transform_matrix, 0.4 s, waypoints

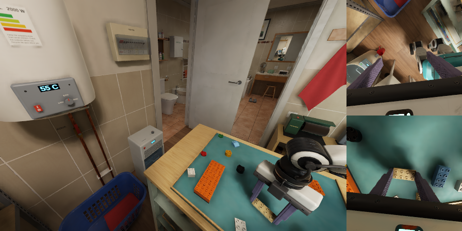R 235 -393 31, 0 -1 -100, -98 -19 0, 63. L 232 292 324, 0 0 -100, 0 -100 0, 128. Base. Head -20 29. Camera 156 -31 501, 83 -29 -48, -34 -94 0
right matrix: 0.189 -0.982 -0.003 0.235 -0.982 -0.189 -0.006 -0.393 0.005 0.004 -1.000 0.031; gripper: 0.063
left matrix: 1.000 0.000 0.000 0.232 0.000 -1.000 0.000 0.292 0.000 0.000 -1.000 0.324; gripper: 0.128
base: 0.000 0.000 0.000
head: -0.342 0.499

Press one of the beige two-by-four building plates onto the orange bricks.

right matrix: 0.308 -0.951 0.001 0.278 -0.951 -0.308 -0.001 -0.342 0.001 -0.001 -1.000 0.062; gripper: 0.049
left matrix: 1.000 0.000 0.001 0.232 0.000 -1.000 0.000 0.292 0.001 0.000 -1.000 0.324
head: -0.340 0.499
